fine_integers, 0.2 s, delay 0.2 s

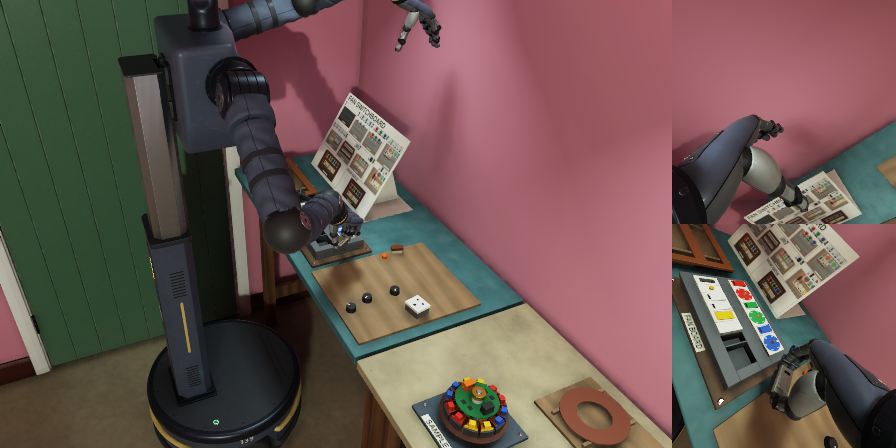R 330 -211 888, 0 3 -100, 83 56 2, 37, tips 15 22 124, 24 74 125, 6 74 125, -10 41 57, -21 40 52. L 606 -65 1372, 0 0 -100, -100 0 0, 96, tips 15 12 123, 21 -106 124, 4 -106 125, -13 -107 122, -28 -104 102. Base. Camera -242 -1384 1853, 35 74 -57, 91 -41 3
32973,-21149,88825,-14693,-27578,-482,3666,1522,2215,12412,2378,7375,12542,646,7388,12529,-967,4099,5738,-2136,4049,5218,60636,-6516,137171,-22212,22206,3,9600,1509,1198,12309,2108,-10567,12423,399,-10620,12530,-1252,-10689,12155,-2813,-10439,10221,0,0,0

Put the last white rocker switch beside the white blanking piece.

32728,-18992,89988,-6776,-30063,-943,2176,1802,4988,11606,2261,5868,12236,588,5978,12119,-1059,4353,5529,-2120,4116,5141,60672,-6502,137160,-22216,22214,7,9600,1509,1198,12309,2108,-10567,12423,399,-10621,12530,-1252,-10689,12155,-2813,-10439,10221,-4,-7,-4
